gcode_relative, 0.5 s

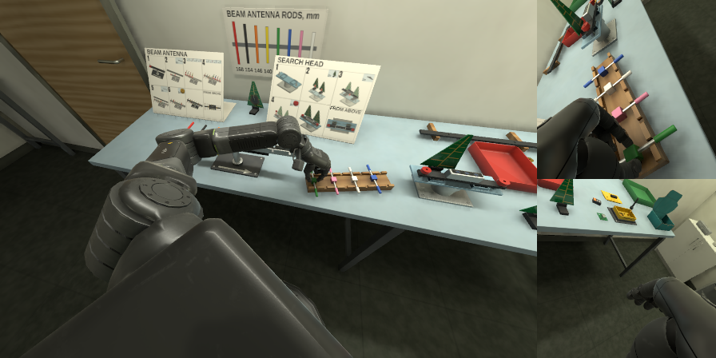R 278 -503 254, 1 1 -100, 92 -38 0, 96, tips 15 -12 123, 21 106 124, 4 106 125, -13 107 122, -28 104 102. L 448 223 37, 0 0 -100, -71 70 0, 6, tips 15 -31 125, 15 -61 126, 6 -43 74, -9 -40 65, -21 -39 60. Base. Head 45 50. Camera 61 53 543, 43 45 -79, 70 -71 -2

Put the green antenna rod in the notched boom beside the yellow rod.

T2 G91 G1 X0.0 Y0.0 Z12.9 A0.0 B0.0 C0.0 S0.0
T2 M100 (thumb) 1.1 -12.6 -4.5
T2 M100 (index) 1.3 10.0 -5.6
T2 M100 (middle) 0.1 -0.2 -4.8
T2 M100 (ring) -0.7 0.0 -4.3
T2 M100 (little) 0.8 0.0 -3.5
